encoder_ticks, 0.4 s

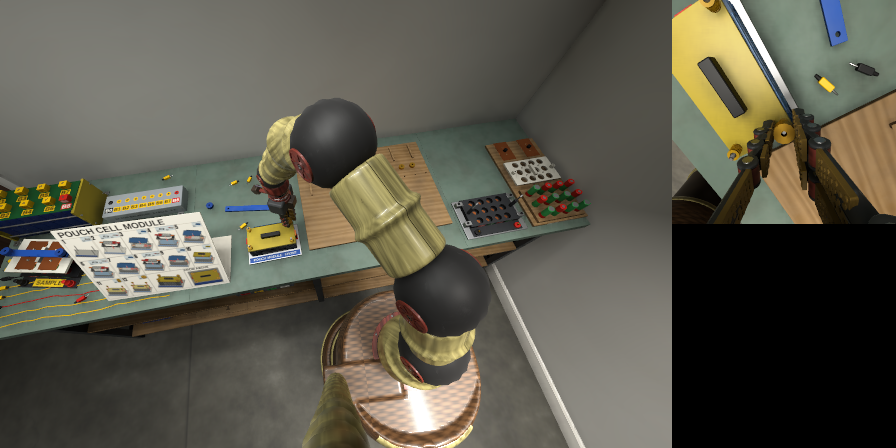R joints -35 21 37 88 0 34 144, 496 323 97, 0 1 -100, 94 -34 0, 21. Torso joints 272. Camera 41 192 942, 45 -5 -89, -9 -100 0
1655,2286,2466,3050,2052,2429,3688,21,272

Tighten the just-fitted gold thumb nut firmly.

1657,2287,2466,3051,2056,2432,3921,0,272
